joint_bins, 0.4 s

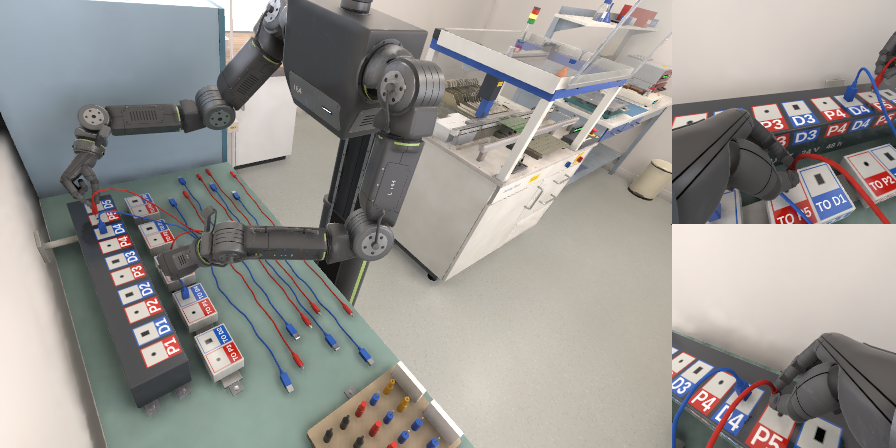R joints 25 19 0 64 64 -68 -10, 577 -218 138, -16 67 -73, 98 15 -8, 0, tips 11 31 104, 14 47 106, 6 38 54, -8 36 48, -18 35 43. L joints 6 12 -28 92 33 -43 36, 474 1 93, -6 -68 -73, -100 1 8, 0, tips 11 -30 104, 14 -46 105, 6 -38 53, -8 -36 47, -19 -36 43. Torso joints 933. Base. Camera 611 612 743, -56 -53 -64, -77 61 18

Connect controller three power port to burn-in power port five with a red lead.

128 128 128 128 128 128 128 0 128 124 130 127 132 129 128 128 129 128 127 129 128 128 128 128 128 128 128 128 128 128 0 128 133 130 127 124 129 128 128 129 128 129 129 129 129 129 128 128 128 128
